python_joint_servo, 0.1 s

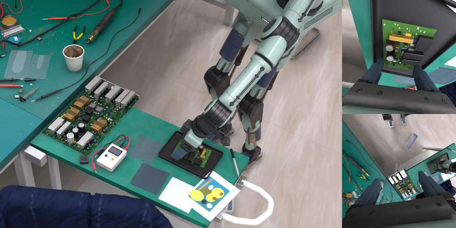R joints -30 30 -7 79 -18 74 28, 426 -49 398, 0 0 -100, 0 100 0, 94. L joints 23 81 18 34 -11 51 -84, 570 239 20, 20 -39 -90, 89 45 0, 74. Torso joints 321. Camera 1402 1055 1402, -47 -50 -73, -77 64 6
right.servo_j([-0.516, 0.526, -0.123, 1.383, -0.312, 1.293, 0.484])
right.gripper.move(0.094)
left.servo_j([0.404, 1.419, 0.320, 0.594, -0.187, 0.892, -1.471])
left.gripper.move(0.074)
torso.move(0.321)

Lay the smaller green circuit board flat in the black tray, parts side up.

right.servo_j([-0.516, 0.528, -0.123, 1.381, -0.311, 1.294, 0.484])
left.servo_j([0.403, 1.425, 0.319, 0.587, -0.187, 0.892, -1.472])
left.gripper.move(0.064)
